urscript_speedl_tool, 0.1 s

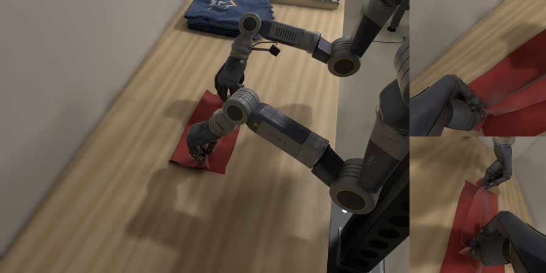R 71 723 776, 0 100 0, -55 0 -84, 0, tips 14 37 126, 22 50 125, 4 52 126, -12 47 122, -28 48 109. L -18 728 569, 8 100 -2, 96 -8 -28, 0, tips 15 -38 125, 22 -51 126, 3 -51 126, -13 -47 122, -27 -49 110. Base. Camera 778, -2 76 65, 100 3 0

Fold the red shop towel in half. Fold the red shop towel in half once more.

speedl(in_tool([0.037, -0.024, 0.019, 0.01, 0.02, -0.09]), a=5) # right
rq_move(255) # right
set_thumb([0.000, 0.000, 0.000]) # right
set_index([0.000, 0.000, 0.000]) # right
set_middle([0.000, 0.000, 0.000]) # right
set_ring([0.000, 0.000, 0.000]) # right
set_little([0.000, 0.000, 0.000]) # right
speedl(in_tool([0.001, 0.040, 0.009, -0.46, 0.05, -0.03]), a=5) # left
rq_move(255) # left
set_thumb([0.000, 0.000, 0.000]) # left
set_index([0.000, 0.000, 0.000]) # left
set_middle([0.000, 0.000, 0.000]) # left
set_ring([0.000, 0.000, 0.000]) # left
set_little([0.000, 0.000, 0.000]) # left
set_base([0.000, 0.000, 0.00])
